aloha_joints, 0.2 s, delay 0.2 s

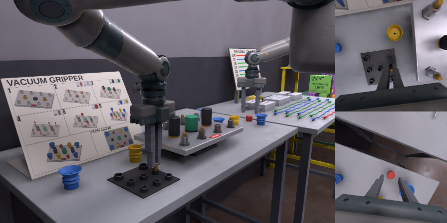R joints 69 72 -93 107 -104 70 -65, 490 -472 55, 0 0 -100, -98 -21 0, 52. L joints 82 56 -119 131 62 -67 81, 404 285 40, 0 0 -100, 0 -100 0, 10. Torso joints 821. Base. Camera -118 797 340, 66 -72 -21, -74 -68 0
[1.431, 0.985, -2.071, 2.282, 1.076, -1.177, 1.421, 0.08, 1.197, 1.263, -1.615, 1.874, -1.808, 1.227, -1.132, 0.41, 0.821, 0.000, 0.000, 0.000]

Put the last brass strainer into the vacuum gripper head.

[1.473, 0.994, -2.076, 2.306, 1.110, -1.190, 1.419, 0.00, 1.197, 1.263, -1.615, 1.874, -1.809, 1.226, -1.132, 0.41, 0.821, 0.000, 0.000, 0.000]
